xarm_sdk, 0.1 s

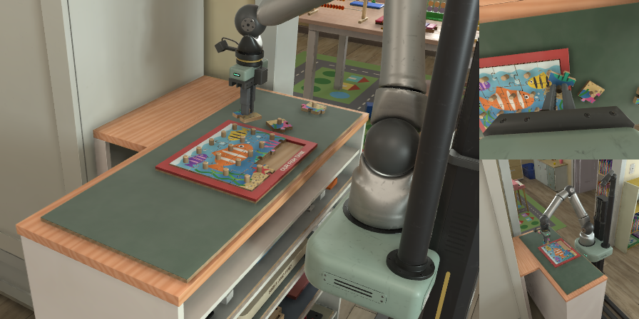R 439 -98 80, 1 -1 -100, -2 -100 1, 11. Base. Camera -223 1082 643, 44 -77 -46, -86 -51 3
arm.set_servo_cartesian([439.4, -98.1, 80.3, 179.5, -0.5, -1.0])
arm.set_gripper_position(84)
base.move(0.0, 0.0, 0.0)

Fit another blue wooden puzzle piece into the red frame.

arm.set_servo_cartesian([400.1, -61.9, 80.4, 179.9, 0.0, 5.7])
arm.set_gripper_position(0)
base.move(0.0, -0.1, 0.0)
